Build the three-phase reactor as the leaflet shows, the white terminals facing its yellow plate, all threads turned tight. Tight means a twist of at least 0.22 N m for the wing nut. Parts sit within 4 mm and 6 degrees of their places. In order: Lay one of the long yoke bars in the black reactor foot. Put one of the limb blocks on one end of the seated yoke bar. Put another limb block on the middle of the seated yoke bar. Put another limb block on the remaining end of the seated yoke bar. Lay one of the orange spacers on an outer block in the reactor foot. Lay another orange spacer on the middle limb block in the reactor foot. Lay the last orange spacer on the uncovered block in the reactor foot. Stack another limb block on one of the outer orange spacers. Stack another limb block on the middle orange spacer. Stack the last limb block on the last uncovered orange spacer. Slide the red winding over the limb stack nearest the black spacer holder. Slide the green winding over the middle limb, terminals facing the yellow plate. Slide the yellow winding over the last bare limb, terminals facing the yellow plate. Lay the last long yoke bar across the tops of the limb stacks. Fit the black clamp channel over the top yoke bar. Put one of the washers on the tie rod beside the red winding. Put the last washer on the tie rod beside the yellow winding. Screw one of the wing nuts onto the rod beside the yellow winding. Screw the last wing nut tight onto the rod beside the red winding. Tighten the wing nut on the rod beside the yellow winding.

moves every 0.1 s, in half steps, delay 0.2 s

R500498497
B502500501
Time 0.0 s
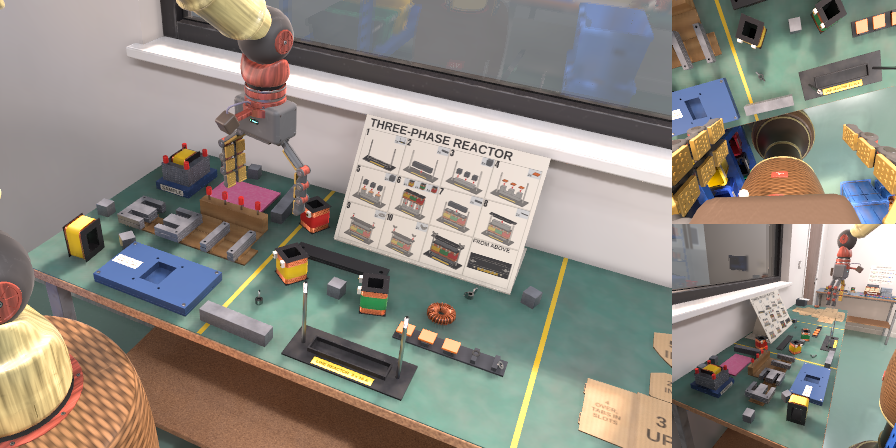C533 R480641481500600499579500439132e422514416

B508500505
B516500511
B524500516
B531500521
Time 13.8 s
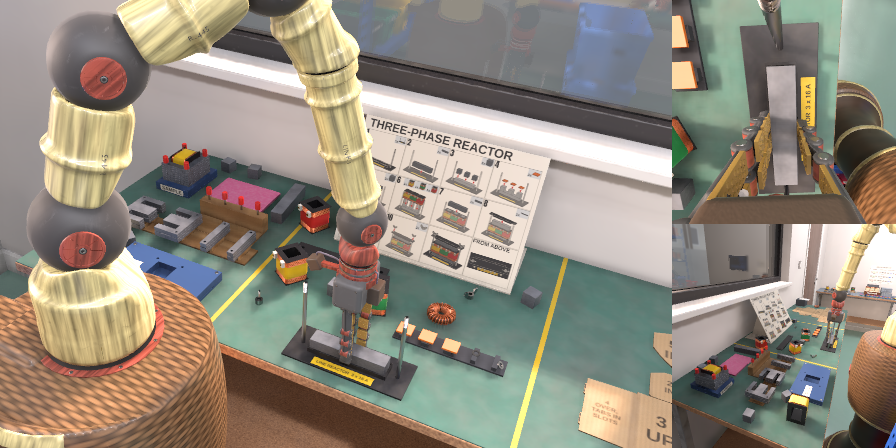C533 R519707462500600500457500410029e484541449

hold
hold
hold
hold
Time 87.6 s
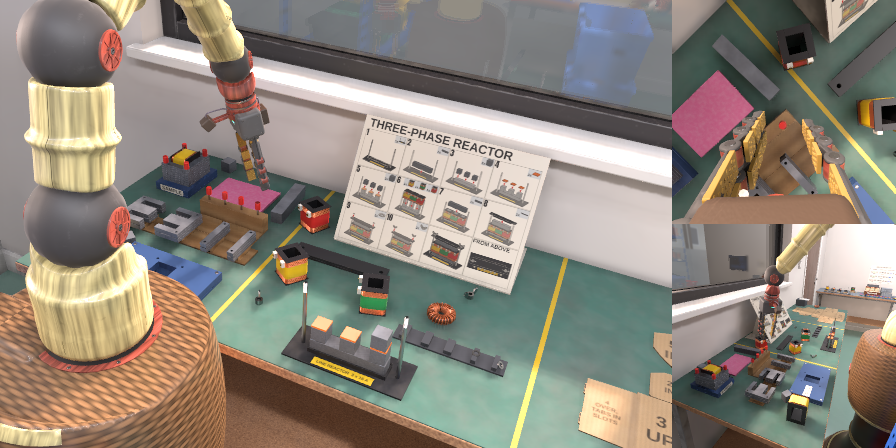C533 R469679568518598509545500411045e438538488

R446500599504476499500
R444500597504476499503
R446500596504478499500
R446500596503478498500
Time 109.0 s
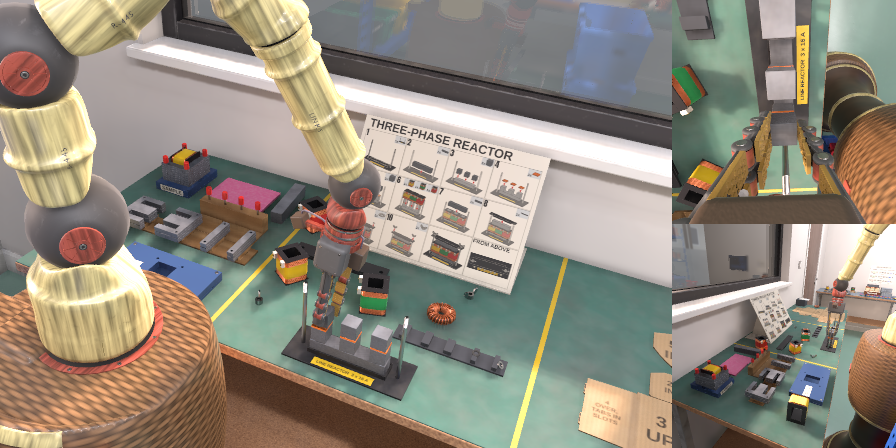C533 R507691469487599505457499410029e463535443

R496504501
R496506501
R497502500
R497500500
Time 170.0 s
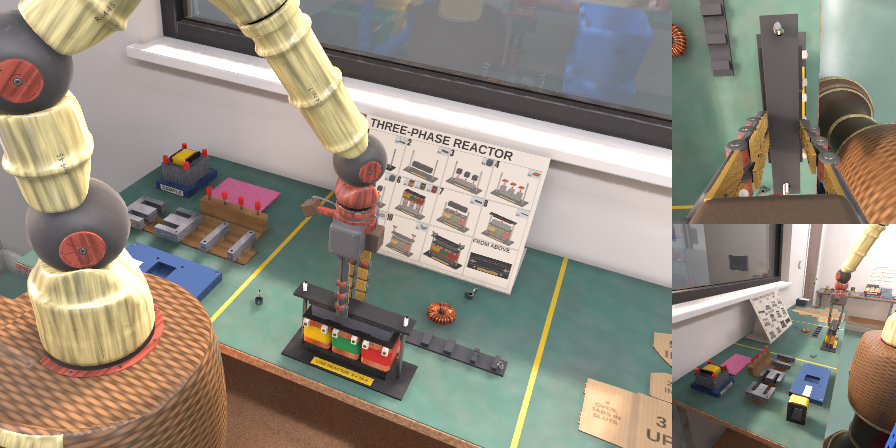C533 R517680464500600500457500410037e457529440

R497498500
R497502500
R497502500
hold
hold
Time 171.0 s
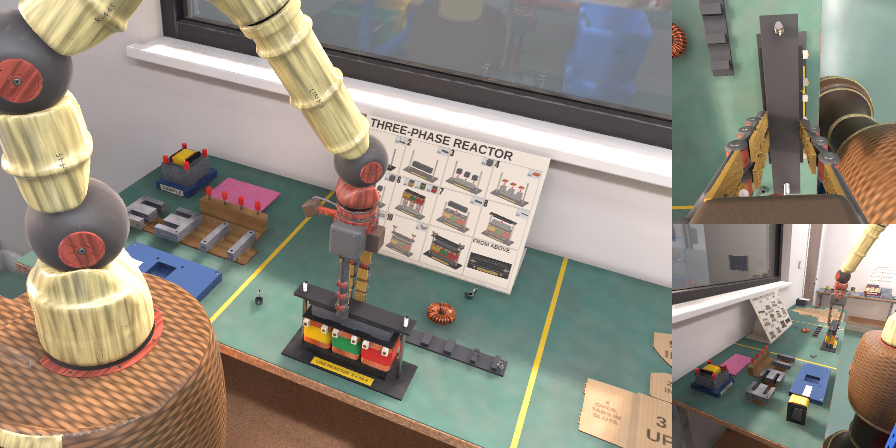C533 R517681464499600500457500410037e458529440

R499504498499500498512
hold
hold
hold
hold
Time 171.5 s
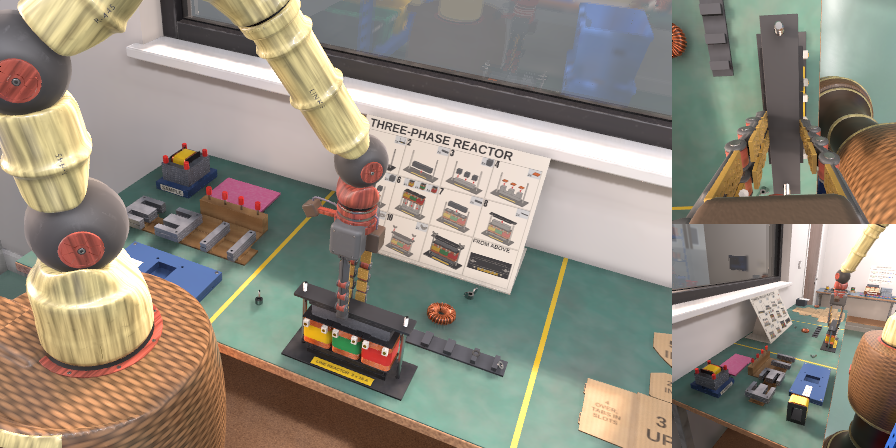C533 R517681464499600500457500410040e458529440

hold
hold
hold
hold
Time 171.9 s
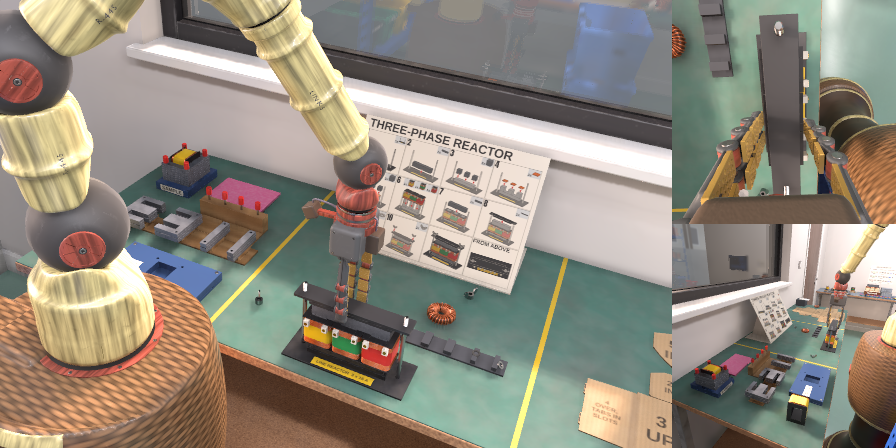C533 R517682464500600500457500410049e458530440

R497480500
R499460498500496500500
R512434499502478499500
R528428501500458500495
R567454504500442500500
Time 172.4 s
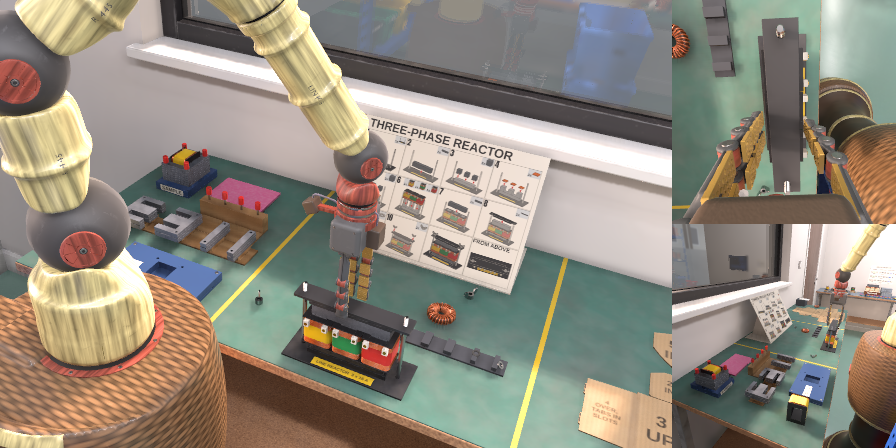C533 R517678464500600500458500409049e455528439

R596496506498434501490
R612524506498430501500
R613532505499432498488
R609530503500434497500
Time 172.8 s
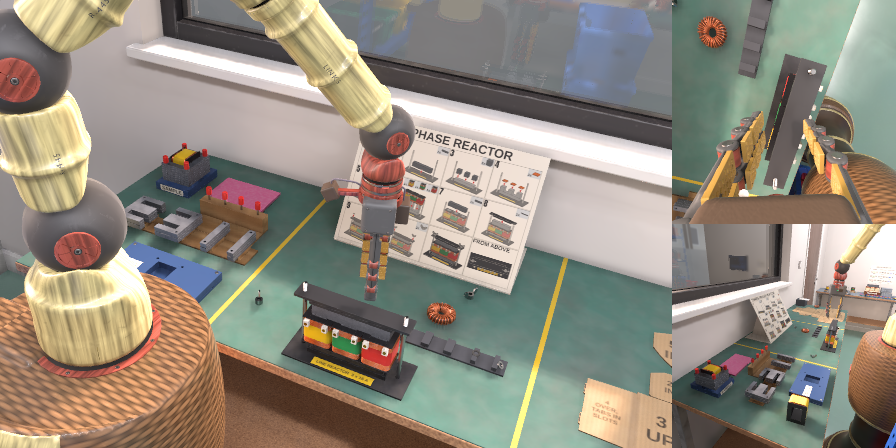C533 R529669465500600500495500400048e459528439

R605530501500434497496
R606530503500434497500
R606532505500434497495
R603540505500434497500
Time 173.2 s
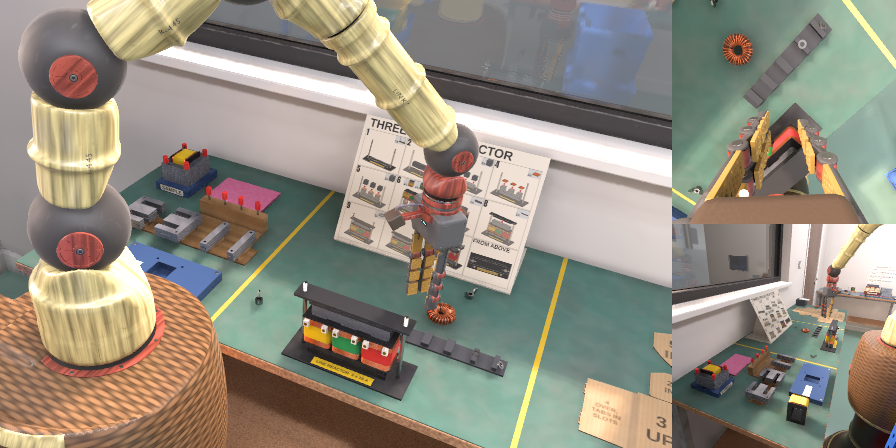C533 R553677466499600500542501409033e479537443

R595552504500436497500
R568572502500446497500
R537584502501458494500
R513574500501472494500
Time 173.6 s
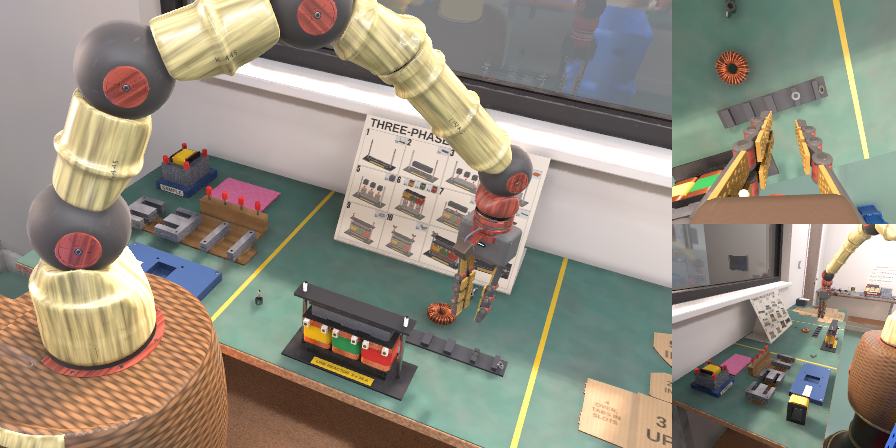C533 R575686467498600500579501438028e496551446

R502548499500486497500
R497522500
R496506498500498497500
hold
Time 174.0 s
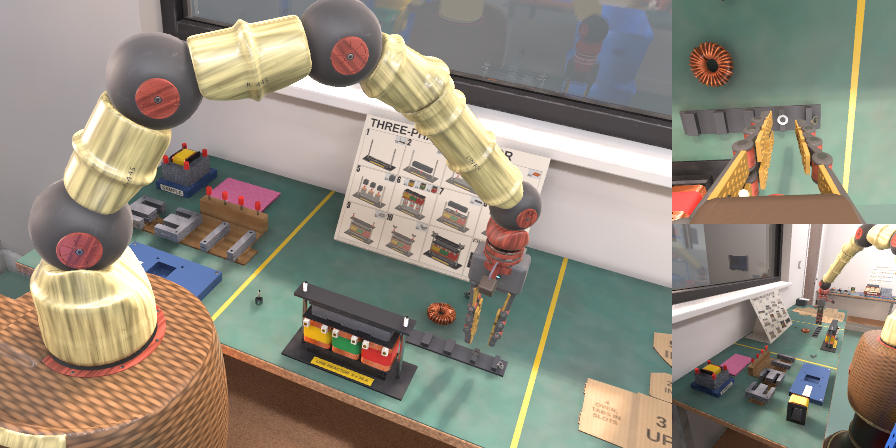C533 R580701467499600500590501457028e504561447

hold
hold
hold
R497504500
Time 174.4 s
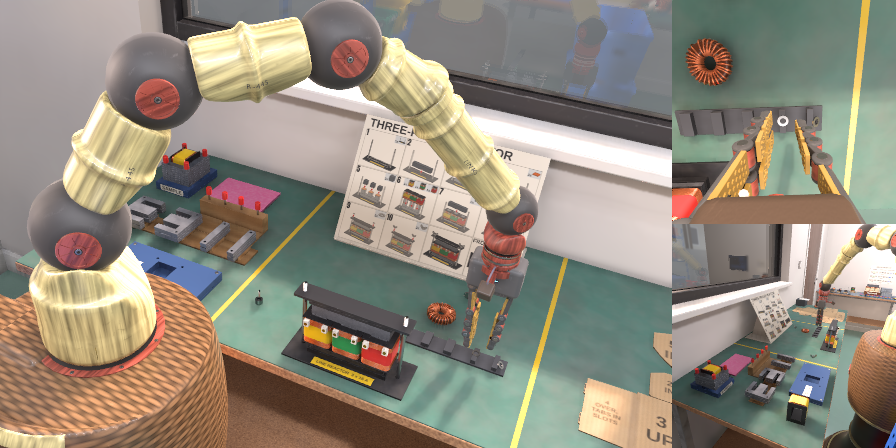C533 R580702467500600500591500458028e505562447

R496512498500500500497
R494524499
R494530499
R494528499500500500496
R496516498
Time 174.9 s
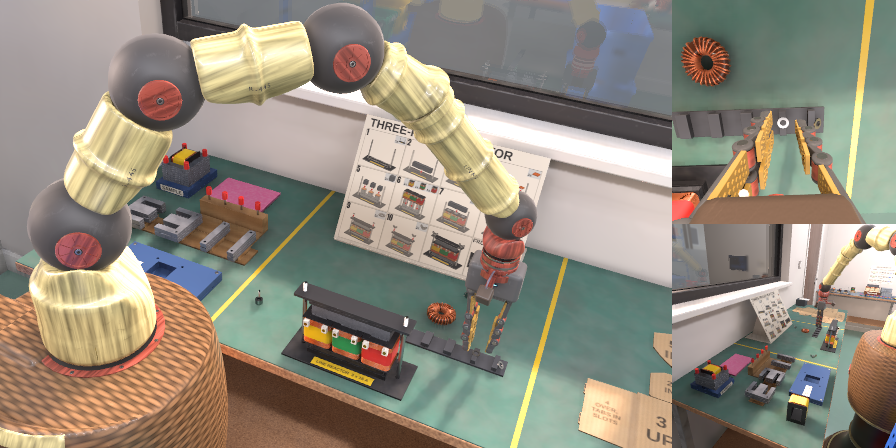C533 R580705467500600500591500458028e506564448

R497504500
R496500498
hold
R497496500500500500476
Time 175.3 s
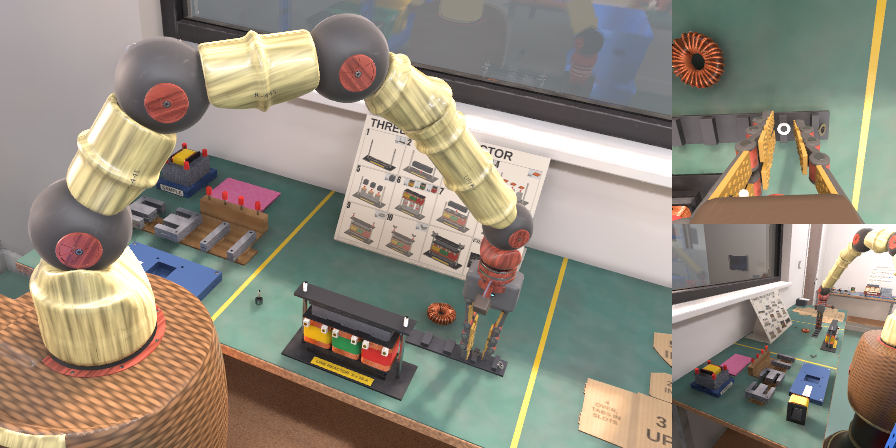C533 R580710467500600500591500458024e507566448

R497496500
hold
hold
hold
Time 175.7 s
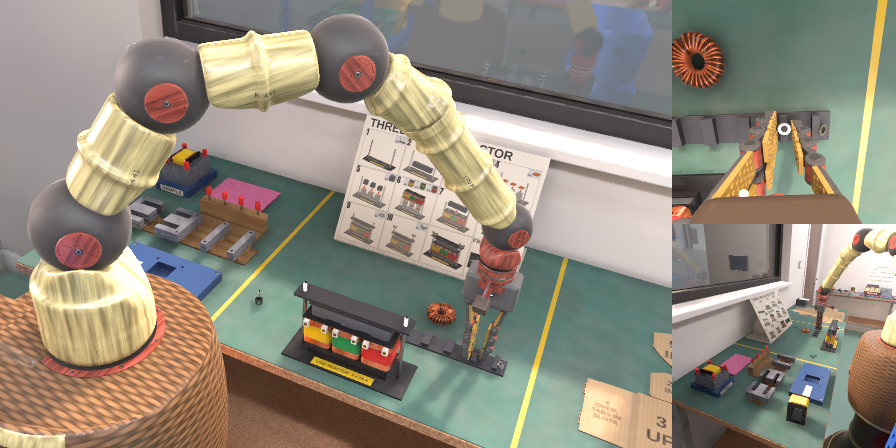C533 R580710467500600500591500458014e507566448

hold
hold
hold
hold
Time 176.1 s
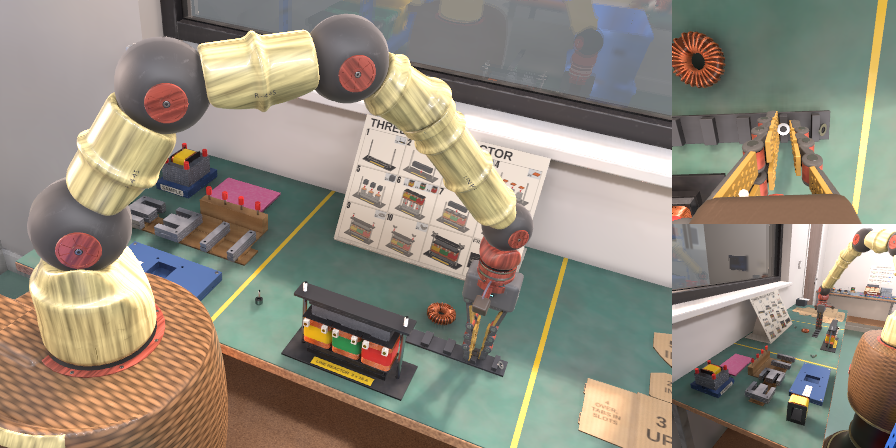C533 R579710467500600500591500458013e507566448

hold
R497482500
R497464500
R497436500
R492414496
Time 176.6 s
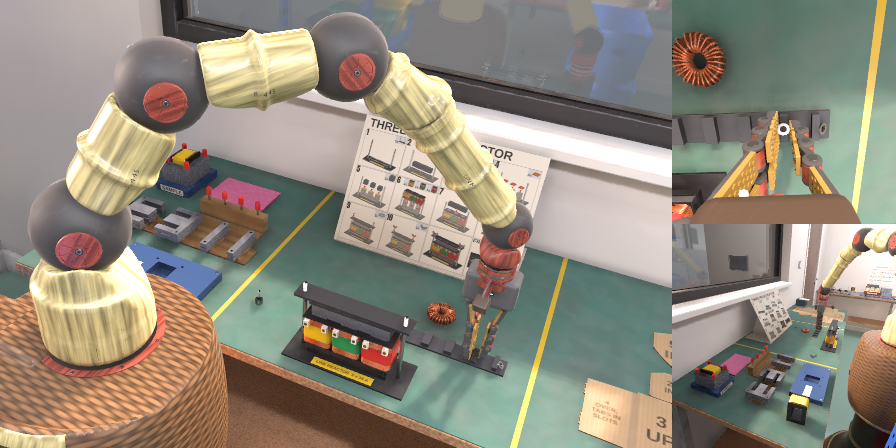C533 R579708467500600500591500458013e507566448

R474406490
R452410482
R433422474
R424430471
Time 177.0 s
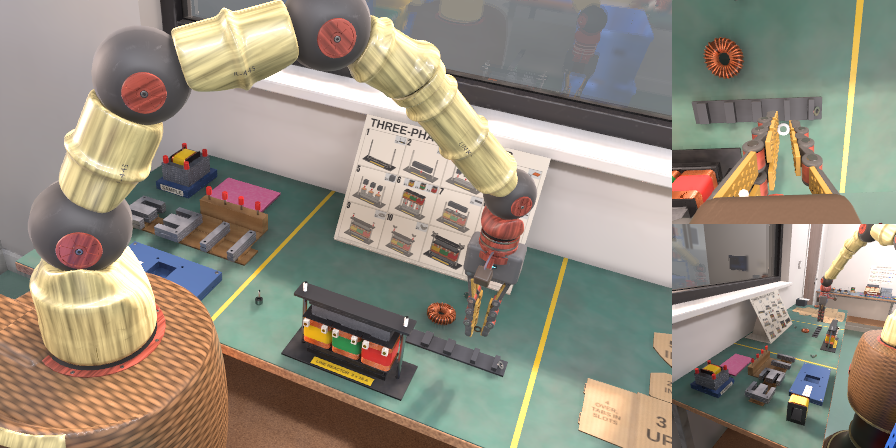C533 R576692466500600500591500458013e500555446

R418440468
R416442467
R414444466
R416448467
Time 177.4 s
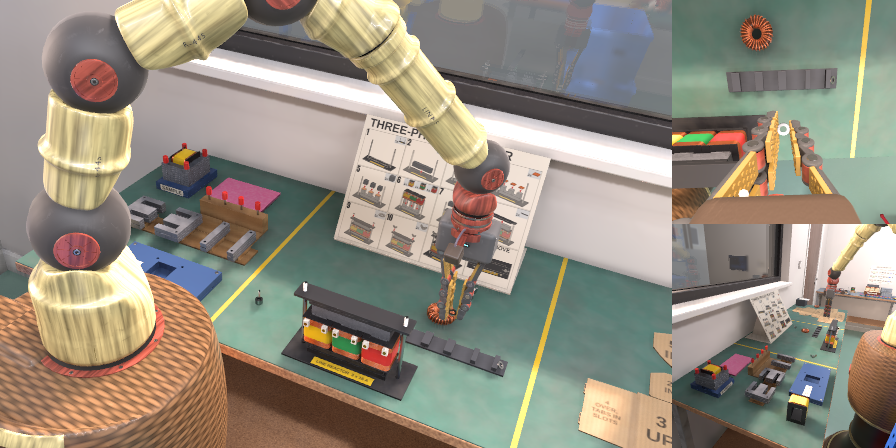C533 R561678460501600500591499458013e485541442

R424468471
R436492477
R462514484
R485522494
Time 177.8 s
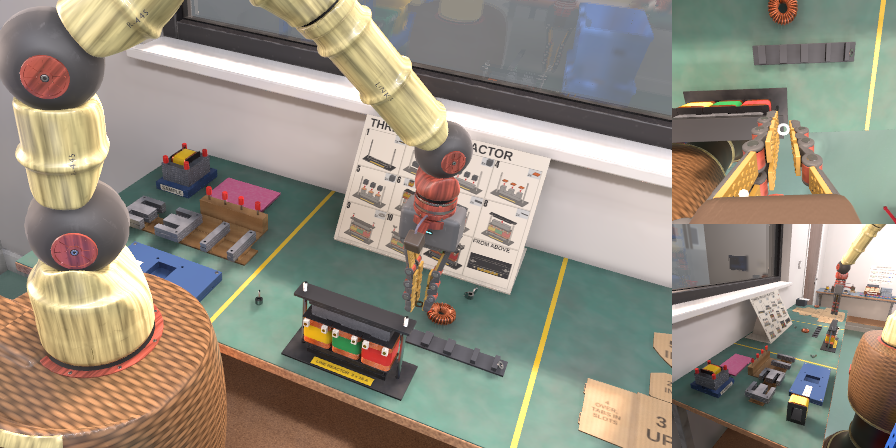C533 R544670454501600500591500458013e469531437

R497516500
hold
hold
hold
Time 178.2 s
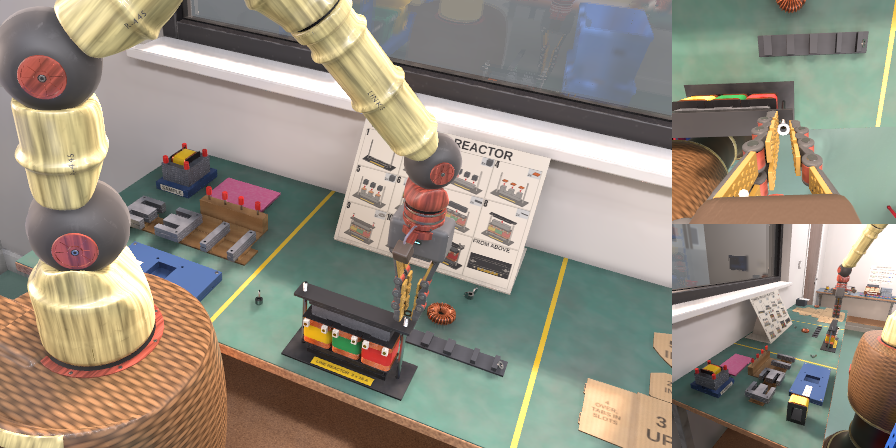C533 R542674453499600500591500458013e469531436

R496496498
hold
hold
R498502497
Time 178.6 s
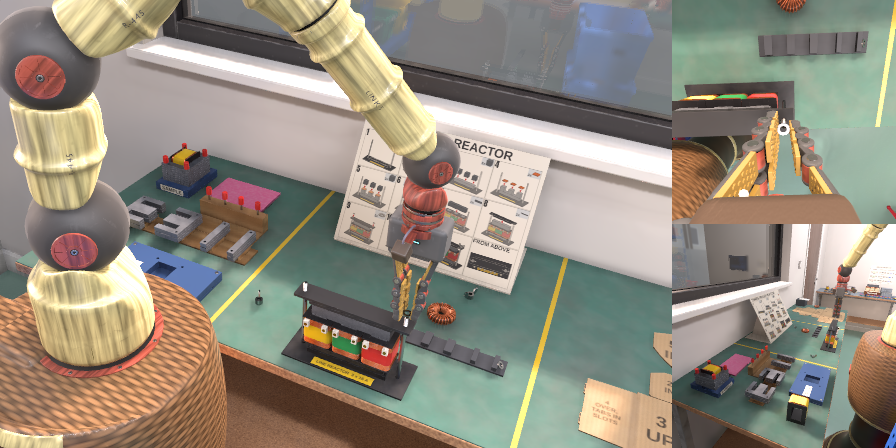C533 R541674452500600500591500458013e468531436

R498508497
R496510498
R497508500
hold
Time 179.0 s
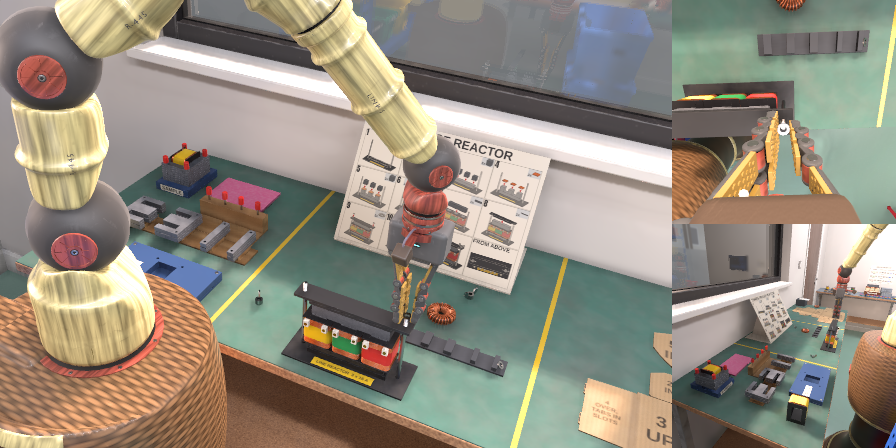C533 R541675452500600500591500458013e469531436

hold
hold
R496502498
R496510498
R497512500
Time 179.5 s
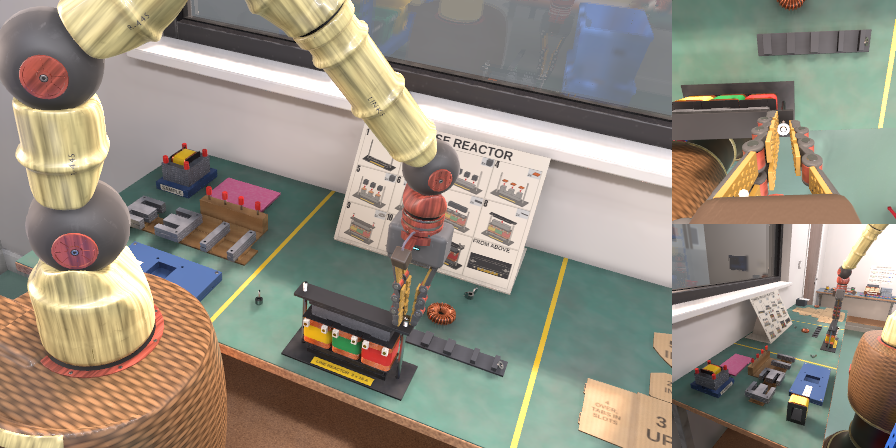C533 R541676452500600500591500458013e470532437

R497508500
hold
R496498498
hold
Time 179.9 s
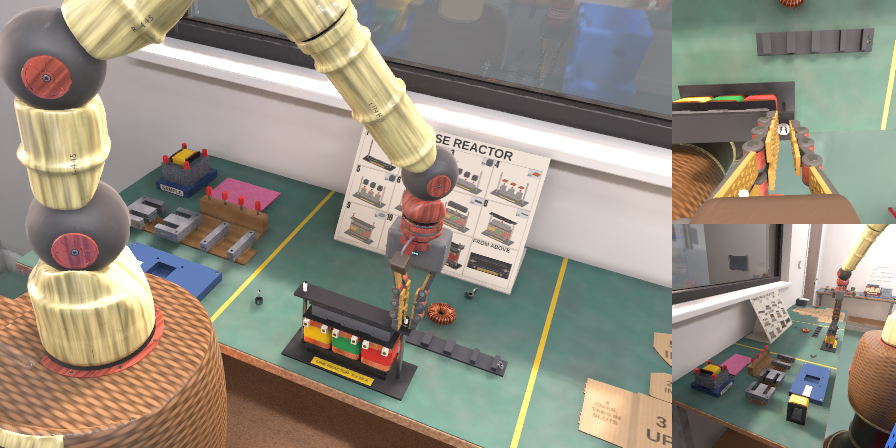C533 R541679452500600500591500458013e471533437

hold
R499498498500502500514
hold
hold
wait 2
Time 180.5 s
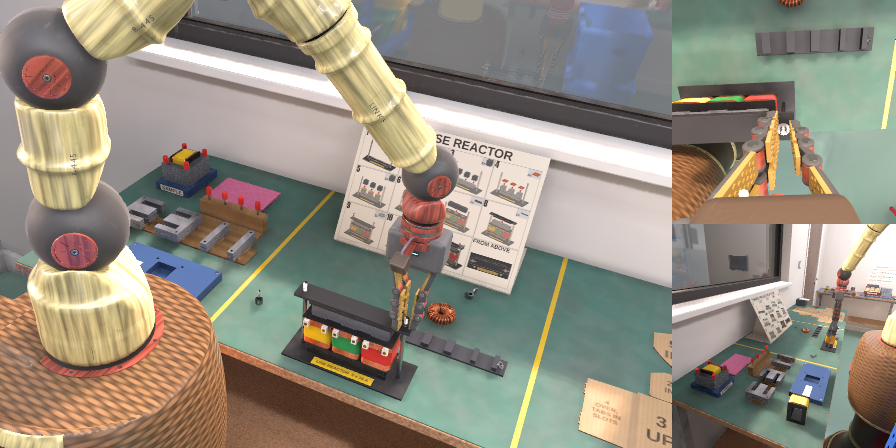C533 R541679452499600500590501457013e472533437

R494500499
hold
hold
hold
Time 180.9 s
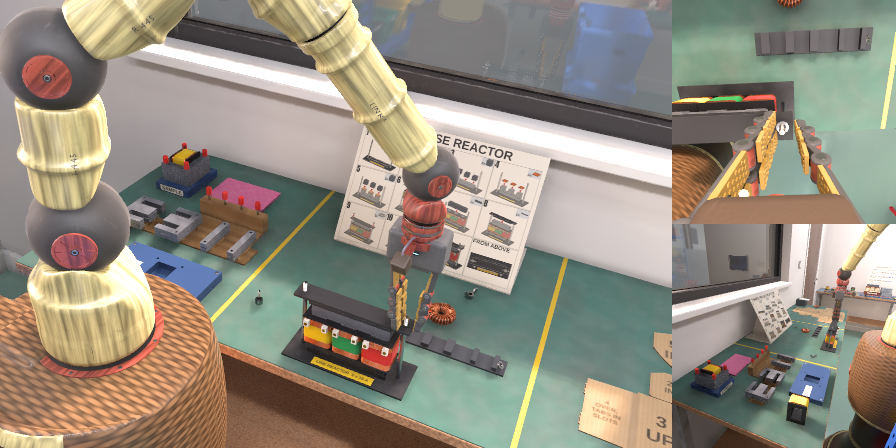C533 R541679452500600500590500457026e471533437

R497484500
R497466500500496500500
R506440501502476499500
R518434504500456500500
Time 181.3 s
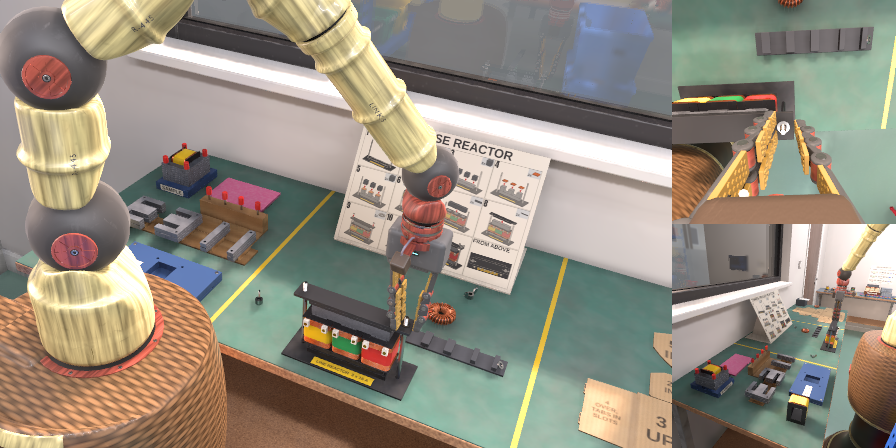C533 R541678452499600500590501457027e471533437

R549470507500436500500
R576522512500422500500
R588560515500420500500
R588566515499426498500
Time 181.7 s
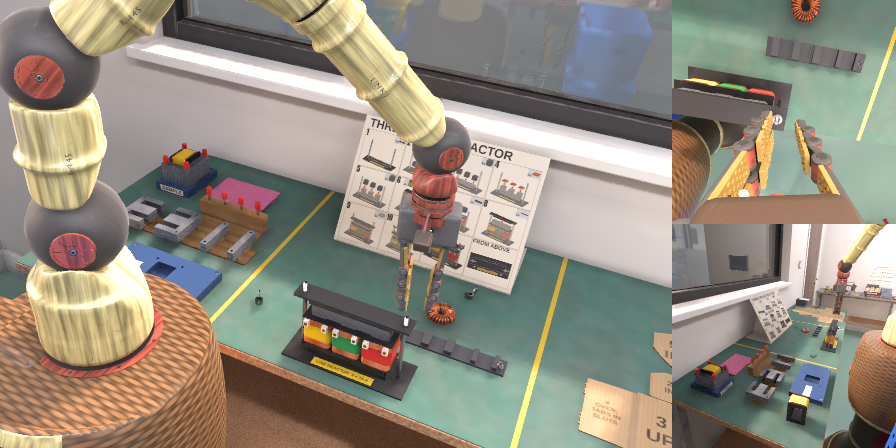C533 R546668453500600500599500484027e469530436

R582564514500428497500
R580562514500428497500
R580562514500428497500
R582564514500430497500
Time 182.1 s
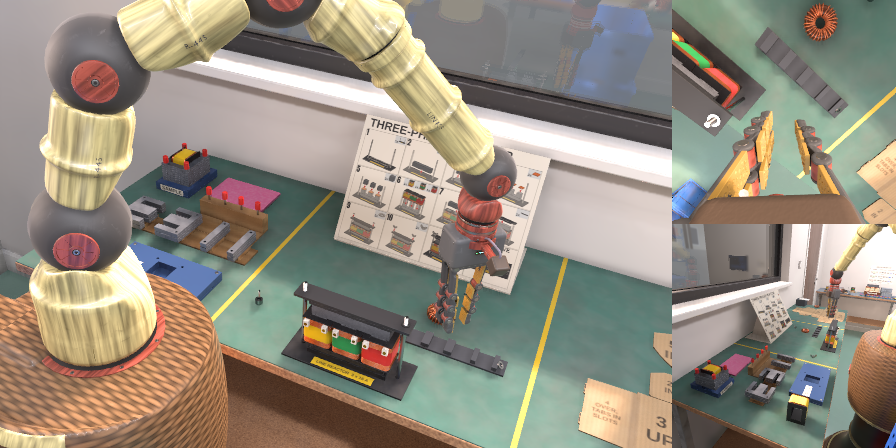C533 R565681456498600500592502539027e488543440

R582564514502432496500
R574560513502436496500
R550548509502454496500
R527534505500476497500
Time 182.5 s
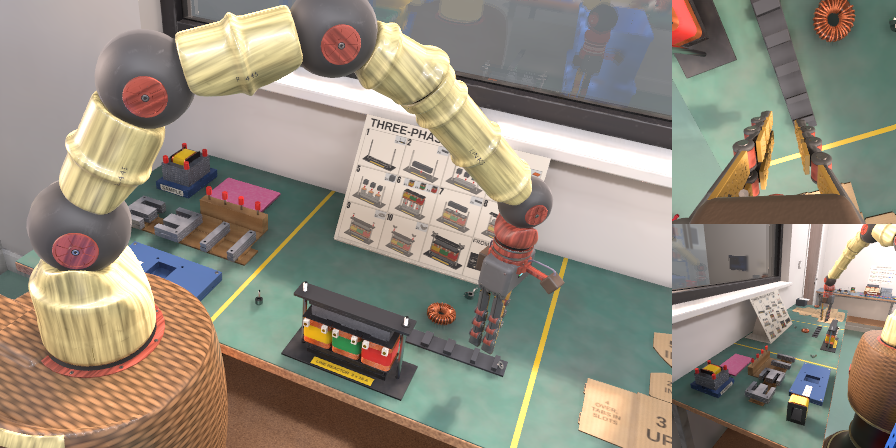C533 R582695459498600500562501579027e504558443

R508516501499490496500
hold
hold
hold
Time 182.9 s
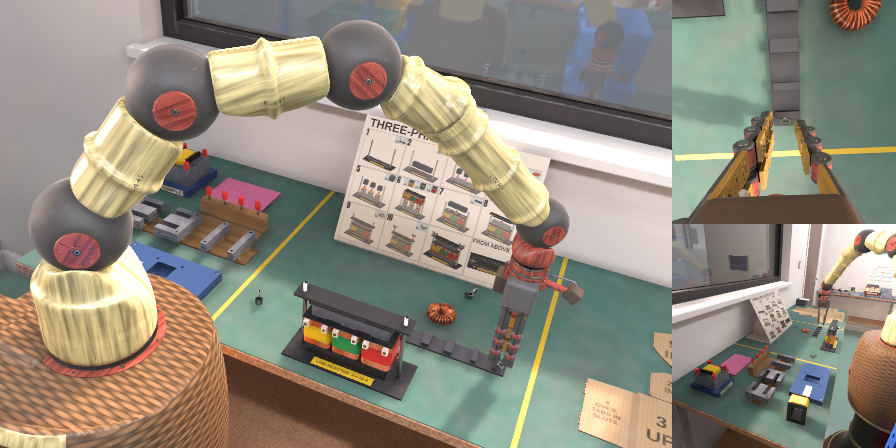C533 R590703460499600500542501591027e510567444

hold
R502508493500502500505
R504520489
R504526489
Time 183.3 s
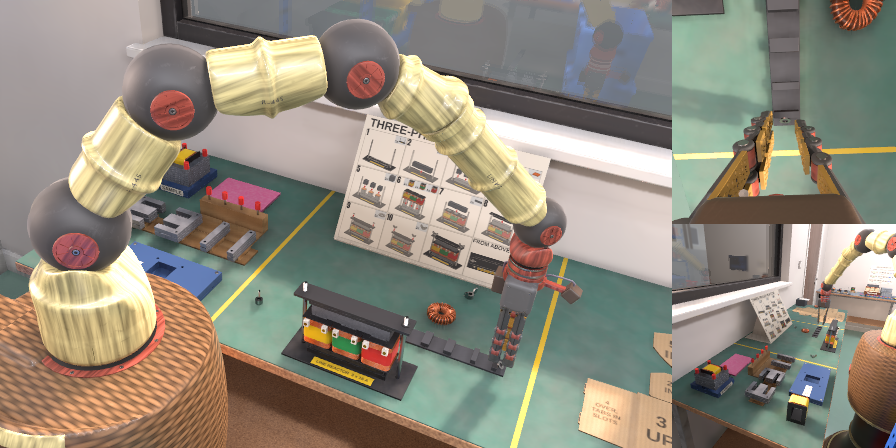C533 R590703460500600500542501591027e510567444

R502524496
R499518498502500499500
R496514498
R494508492
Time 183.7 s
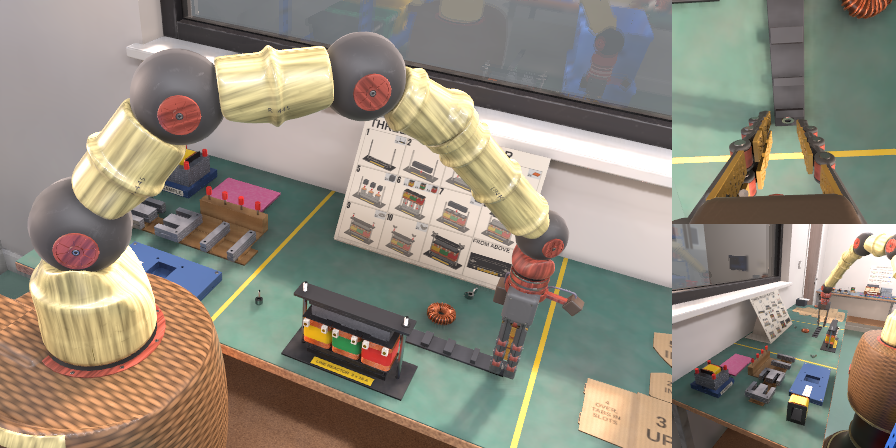C533 R591708459499600500543501590032e513571444

R492502486
R489498483
R489498483
R490498485
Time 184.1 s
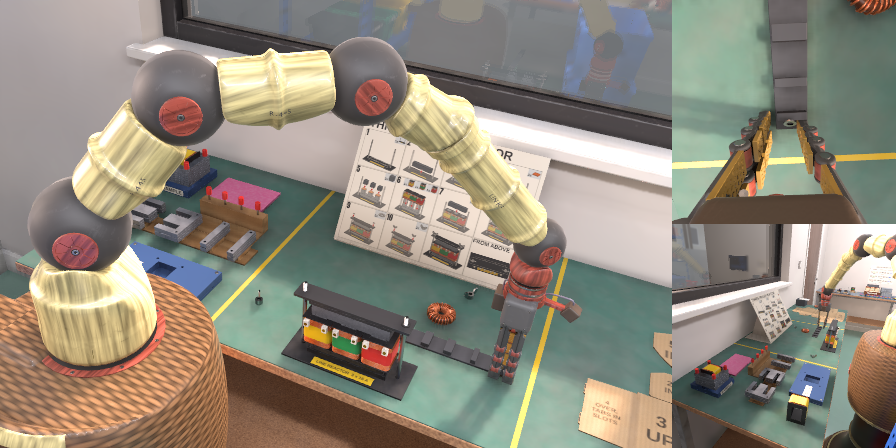C533 R590711458500600500543500590032e513571443

R492498486
hold
R496498495500500500497
R497494500502500499500
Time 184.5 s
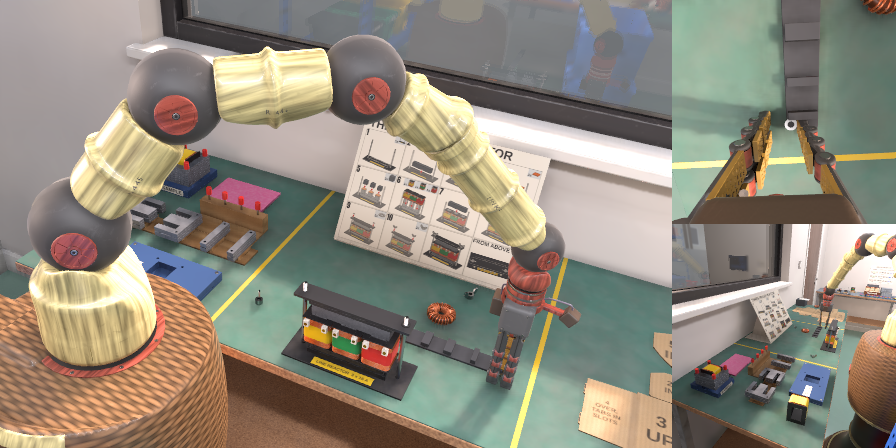C533 R589711455500600501543499590032e512570442

R498488501506500498492
R498486504513498494500
R500486503518500491486
R501488502520500490500
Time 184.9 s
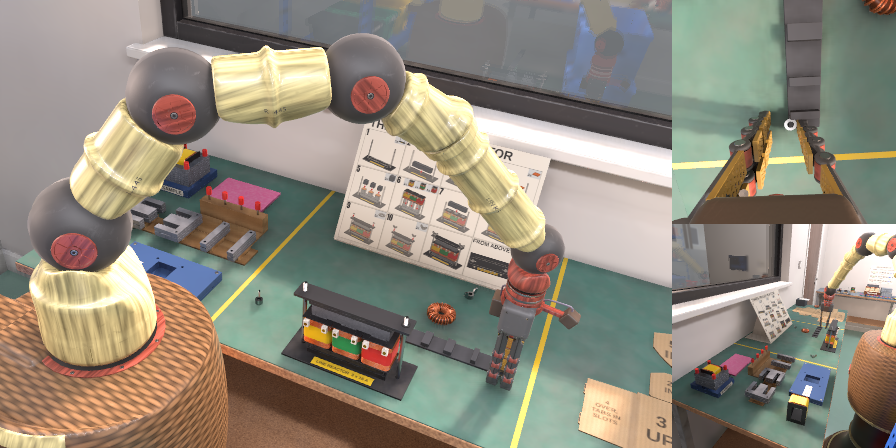C533 R589710454501600502543498590032e512570441

R501492502518500491500
R501494502511500494500
hold
hold
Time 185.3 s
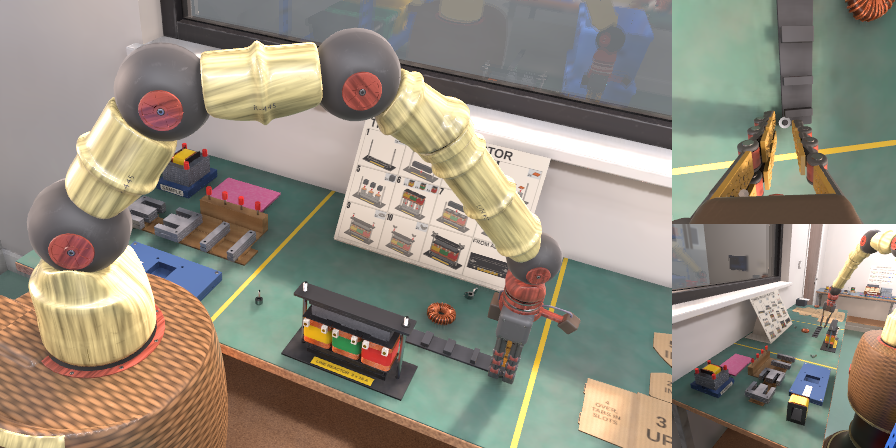C533 R590709455507599515542483589018e510567436

hold
hold
R497502500
R496508501
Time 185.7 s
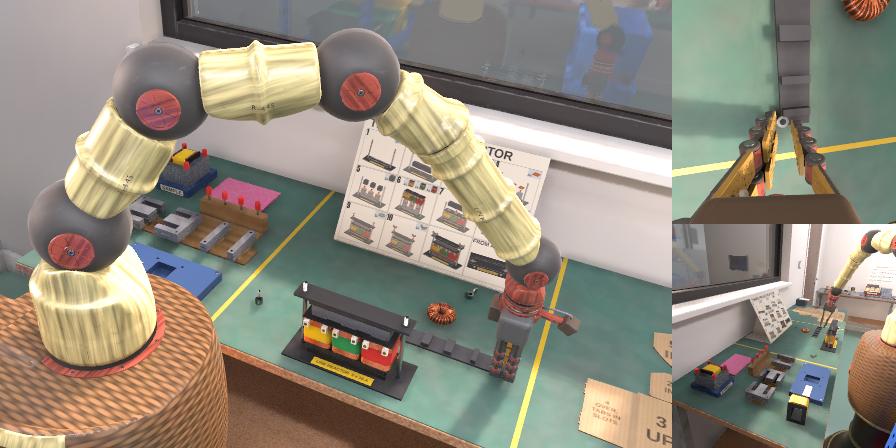C533 R590709455508598517542481589018e509567436

R496512501
R497508500
hold
hold
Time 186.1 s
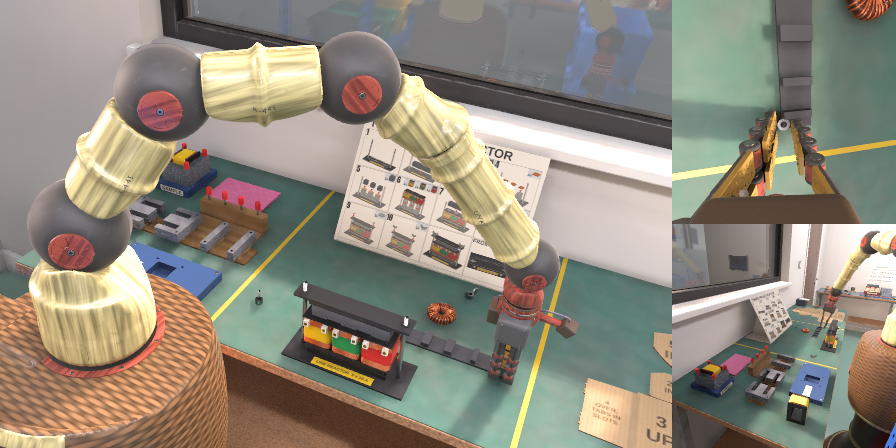C533 R589711456508598517542481589018e510568436

hold
hold
R498498501502500499482
hold
hold
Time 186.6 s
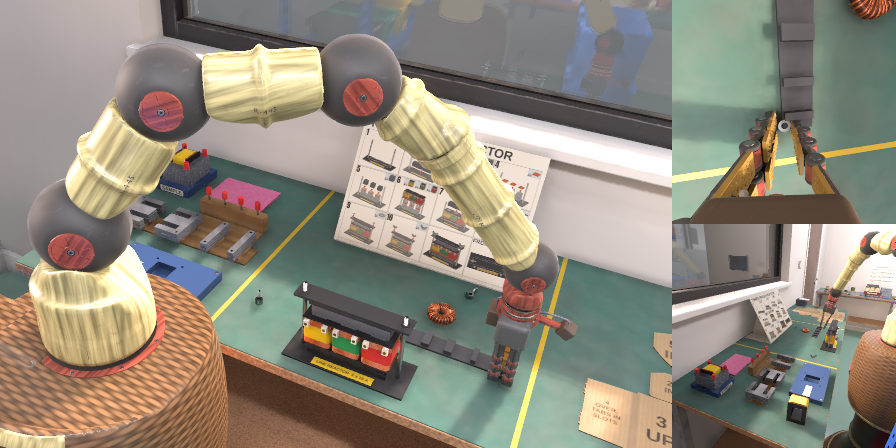C533 R589711456508598517542481589018e510569436

hold
R496500498498500501500
hold
hold
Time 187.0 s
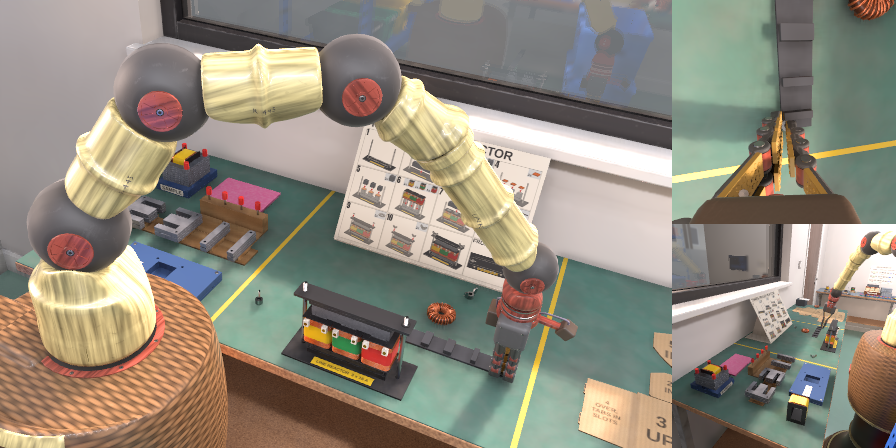C533 R589711456508598518542481589000e510569436

hold
hold
hold
hold
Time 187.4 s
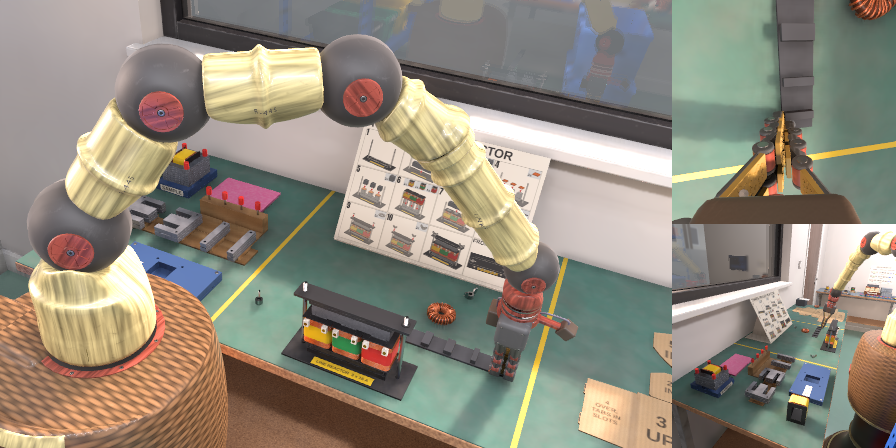C533 R589711456508598517542481589000e510569436

R497492500
R497486500
R500478500
R500472500
R497470500
R496480498
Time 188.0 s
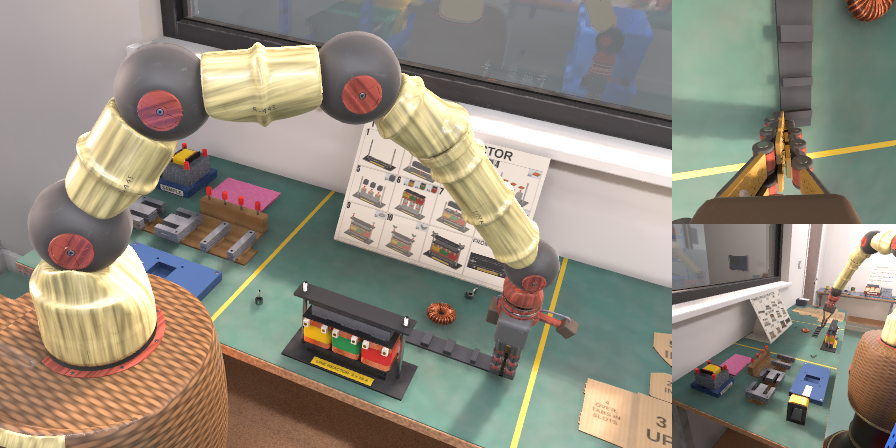C533 R589710456508598517542481589000e510567436

hold
hold
R497490500497500502510
R497484502492500503528
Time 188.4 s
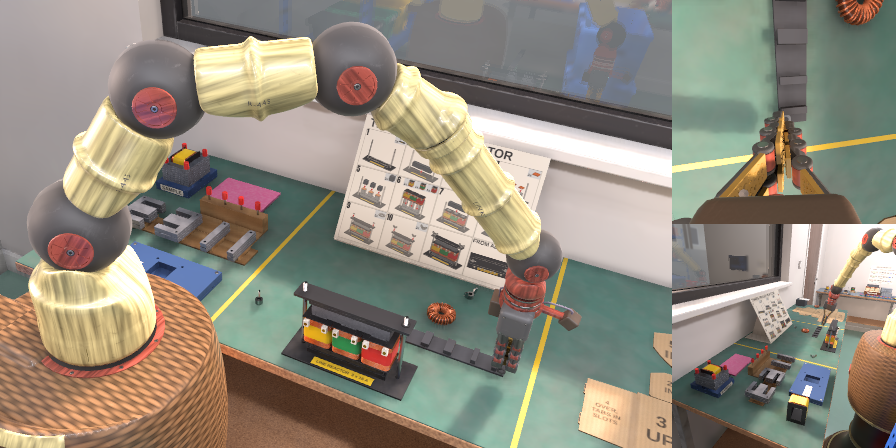C533 R589706456508598517542481589000e508565436

R497482505483500508500
R495488504477500510536
R498492504479500509500
R497496502485500507500
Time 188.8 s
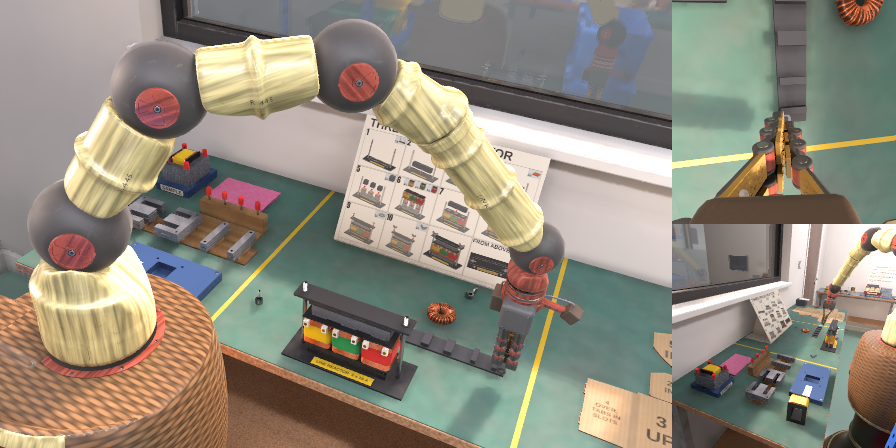C533 R589704456505599512542488590000e509565438

R497494500
R496494498497500500500
hold
hold
